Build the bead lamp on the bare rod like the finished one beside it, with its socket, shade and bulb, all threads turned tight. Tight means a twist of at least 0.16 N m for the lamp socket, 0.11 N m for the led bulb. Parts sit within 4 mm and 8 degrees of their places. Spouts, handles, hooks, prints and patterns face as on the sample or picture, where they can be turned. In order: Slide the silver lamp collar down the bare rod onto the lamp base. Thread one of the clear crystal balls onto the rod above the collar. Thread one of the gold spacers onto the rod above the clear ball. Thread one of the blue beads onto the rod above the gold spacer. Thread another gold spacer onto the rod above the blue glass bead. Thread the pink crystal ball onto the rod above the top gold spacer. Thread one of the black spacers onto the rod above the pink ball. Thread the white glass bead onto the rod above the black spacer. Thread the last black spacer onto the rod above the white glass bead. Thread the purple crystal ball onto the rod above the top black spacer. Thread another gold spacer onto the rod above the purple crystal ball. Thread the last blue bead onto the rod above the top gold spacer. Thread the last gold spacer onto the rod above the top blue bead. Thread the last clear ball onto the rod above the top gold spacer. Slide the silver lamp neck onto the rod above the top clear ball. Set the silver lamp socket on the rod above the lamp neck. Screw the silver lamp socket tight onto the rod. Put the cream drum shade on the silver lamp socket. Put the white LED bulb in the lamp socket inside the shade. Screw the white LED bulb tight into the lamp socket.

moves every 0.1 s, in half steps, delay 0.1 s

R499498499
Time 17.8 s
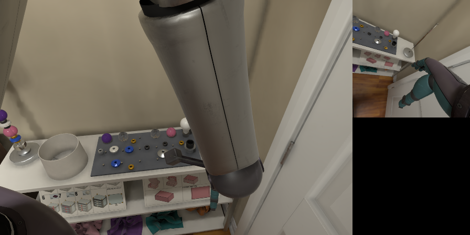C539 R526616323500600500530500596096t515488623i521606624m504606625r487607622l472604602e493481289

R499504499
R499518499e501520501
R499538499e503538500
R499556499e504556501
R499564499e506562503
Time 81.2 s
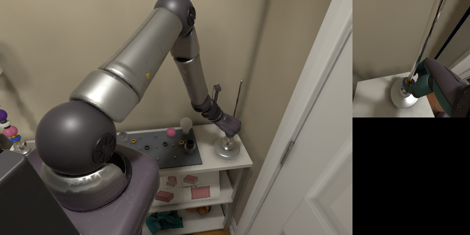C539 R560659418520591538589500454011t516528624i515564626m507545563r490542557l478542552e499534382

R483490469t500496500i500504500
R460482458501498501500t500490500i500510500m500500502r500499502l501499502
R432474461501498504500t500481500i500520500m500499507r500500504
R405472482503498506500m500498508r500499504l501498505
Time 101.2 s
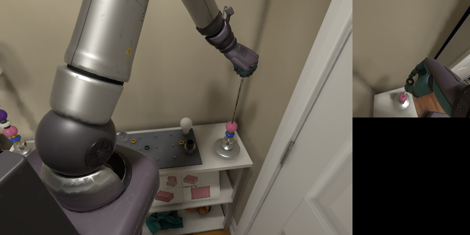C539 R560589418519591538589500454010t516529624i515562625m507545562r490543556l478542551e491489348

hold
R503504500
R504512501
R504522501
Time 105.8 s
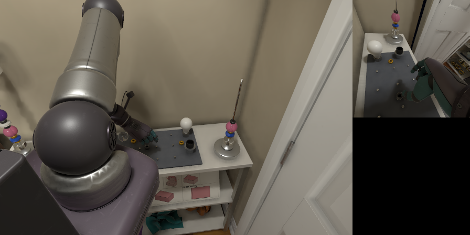C539 R467667413520593532586500449038t515511624i515583626m507544574r490540566l479539559e453537391

R364538507e429566501
R366540505499502501500e426566495
R371542505499502501500
R383542505
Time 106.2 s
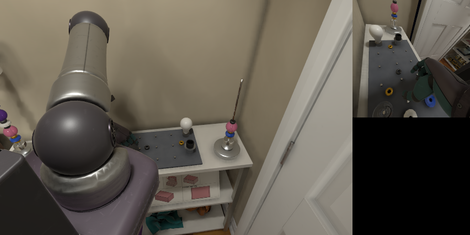C539 R442674415520593531585499447038t515511624i515583626m507544574r490540566l479539559e439550391

R405536502
R431528502
R460518500
hold
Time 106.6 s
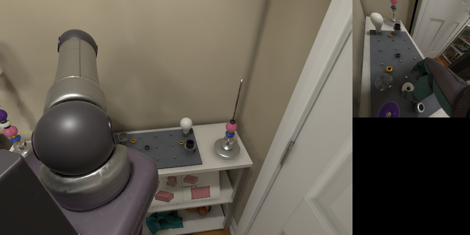C539 R428679416520593530584499446038t515511624i515583626m507544574r490540566l479539559e432557390

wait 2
R500498497
hold
R500506497t500503500i500498500
R503524497499500501500t500508500i500493500m500500499r500500499l500500499
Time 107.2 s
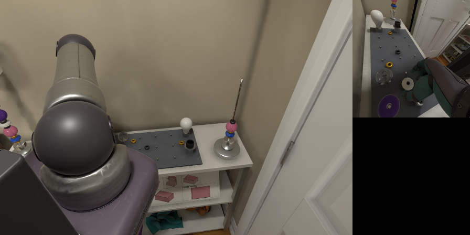C539 R426681416520593530584500446038t515511624i515583626m507544574r490540566l479539559e431559389

R503536497t500503500i500498500m500499500r499500500l500499500
R503540497t500499500r500500501
R503532497m500500501r500500501l500500501
hold
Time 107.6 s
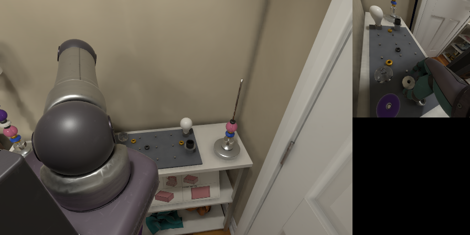C539 R426686416519594530584500446033t515514624i515580626m507543574r490540566l479539559e430565389

hold
R501500499501500501500
R501500499
hold
Rt500505500i500495500
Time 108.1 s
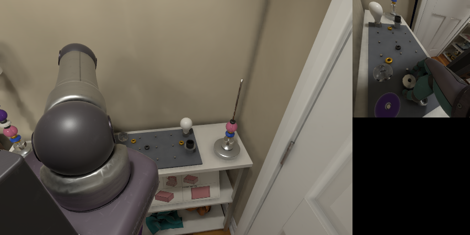C539 R426687416519593530584500446034t515513624i515581626m507544574r490540566l479539560e430566389

R501500499500498500500
Rt500505500
Rt500504500i500495500
Rt499504500i500494500
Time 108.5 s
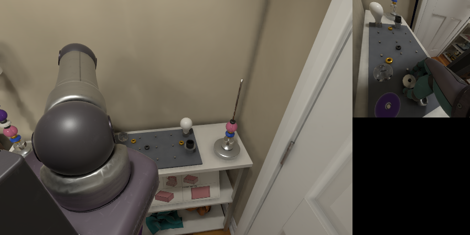C539 R426687416519593530585500447029t516517624i515578626m507544574r490540566l479539560e430566389

hold
Rt499504500i500494500
Ri500493500
R500498497t500502499i500496499
R500476497t500507499i501491498m500500498r500500498l500500498
R506448497t501513498i502487497m500500497r500500497l501500497
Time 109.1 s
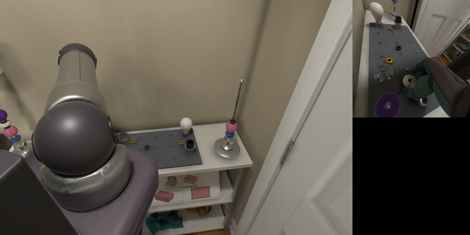C539 R426687416519593530585500447024t515520625i515573626m507544574r490540566l479539560e430565389

R520412497t501513498m500500497r500500497
R541388495500498500500t500508499i500493499m500500497r500500497l501501497
R568382494500496500500t501506499i500494499m500500497r500500497e550372501
R595388492500494500500m500500497r500500497l500500498
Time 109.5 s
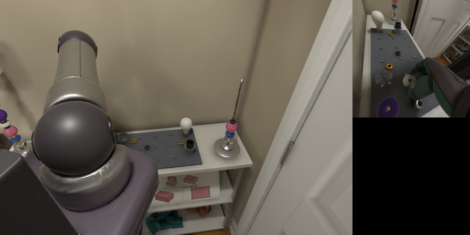C539 R428677416518593530585500448023t515520624i516572625m507544571r490540563l479539557e433555390

R613398491500492500500t501508498i501491498m500500497r500500497l500500498
R622404490500492500500t500510498i501490498m500500497l500500498
R623406489500490500500t500512498i501489498m500500497r500501497l500501498
R623406489500490500500t500513498i501488498m500500497l500501498
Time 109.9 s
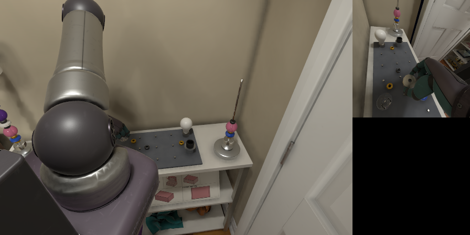C539 R444660415517594531587501451023t516520624i515572625m507544567r490540559l479540554e444535389

R623406489501490499500t501515497i501487497
R626406489500490497500i502486497m500501498r500501499l500501499
R624408490500490497500t501514497l500501499
R623408489499490499500r499501499
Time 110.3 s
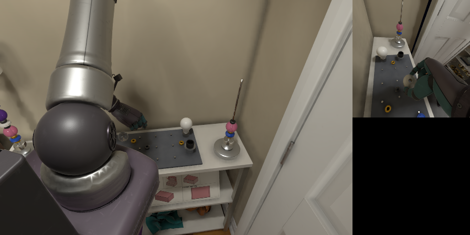C539 R463645414515593532590501456022t515521624i515572625m507544563r490541557l478541552e457518384

R623408489500492500500
R623408489500492500500
R624406488500492500500
R626406489500490500500
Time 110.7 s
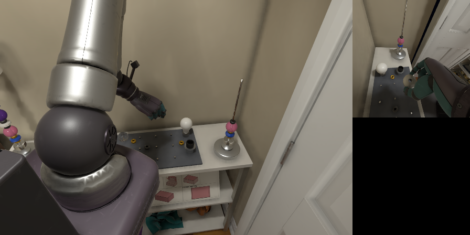C539 R483631413513594533592500461022t515521624i515572625m507545563r490542556l478542551e468503373

R624406488500490500500
R623408489501490499500
R623408489501490499500
R623408489501490499500
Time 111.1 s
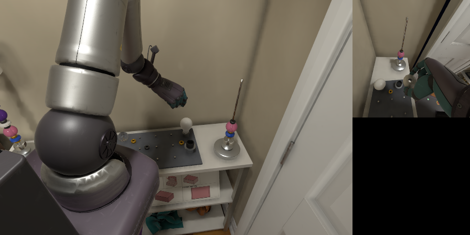C539 R502616411511594533594501466022t515521624i515572625m507545563r490542556l478542551e476492359

R624406490501490499500
R624406490501490499500
R624406490500490500500
R624408490500490500500
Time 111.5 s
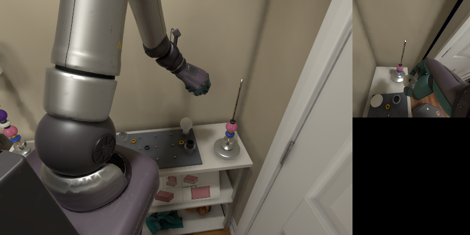C539 R524600410510593535596500472022t515521624i515572625m507545563r490542556l478542551e481483342

R629418497500490500500
R632432506500492497500
R630464524500494497500t502513498r500501499
R621492540501494499500
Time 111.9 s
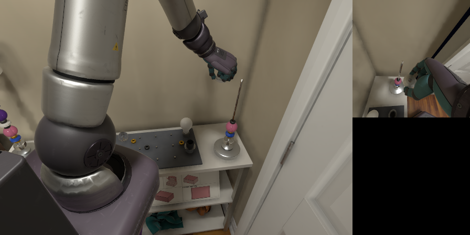C539 R545587410508593535597500477022t515521624i515572625m507545563r490542556l478542551e486482336

R597514542
R568522536
R537518522
hold
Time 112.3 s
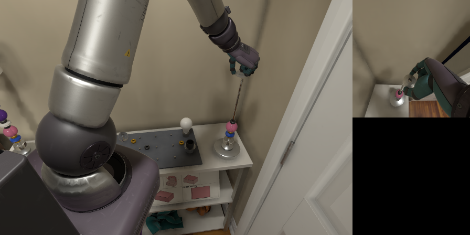C539 R560589417507593535598501479023t516521624i515572625m507545563r490543556l478542551e495487342

Rt501509498i501491498
Rt500505499i500494499
Rm500500501r500500501l501500501
Rm500500502l501499501
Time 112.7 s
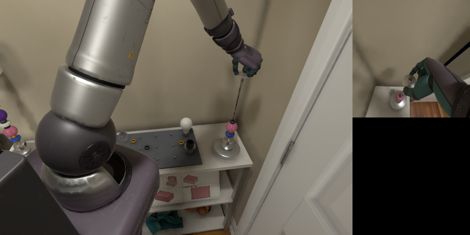C539 R561590418507593535598500479024t516520624i515572625m507545563r490543556l478542551e495488342

R497504497i501495499r500500502
R496516496
R494530494e499510521
R496544496
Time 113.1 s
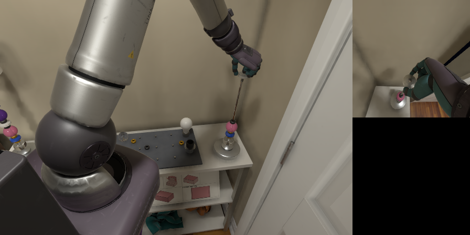C539 R561591418507593535598500479024t516520624i515573625m507545565r490542558l479541552e495488343

R497564497
R497592497
R497616494
R497632494t500508499i500492499
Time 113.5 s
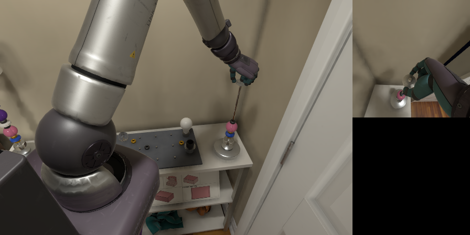C539 R560600418507593535598500479024t516520624i515573625m507545565r490543558l479541552e496491348

R497638494t500509499i500491499m500500499r500500499
R497640494t500511498i501489498l500501499
R497634494t499512498i501488498r500501498
R499624496t499513497i502486497m500500499
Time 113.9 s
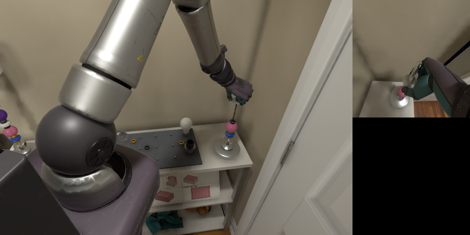C539 R560621418507593535598500479023t517521624i515573626m507545564r490542557l478541552e499502360

R500602497i502485497
R500576497t499513497
R501546496
R500524497
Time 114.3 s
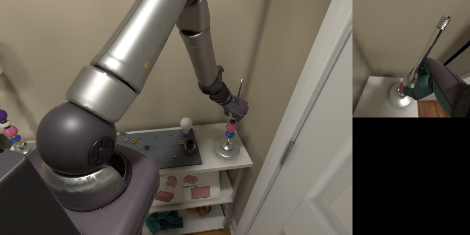C539 R560639418507593535598500479023t517521624i515572626m507545563r490543556l478542551e502514369

hold
R500502497
hold
hold
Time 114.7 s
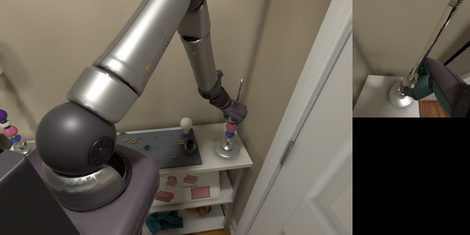C539 R560642418507593535598500479023t516521624i515572626m507545563r490543556l478542551e503517371

Rt499507499i500493499
R499498493499498501500t500501500i500501500
R496494473t500498500i500502500
R488490446t500496500i500504500
R475488414500496500500t499493500i500507500m500499503r500499502l500499501
R457490399501492499500t499495500i500506500m500499506r500498505l501497503
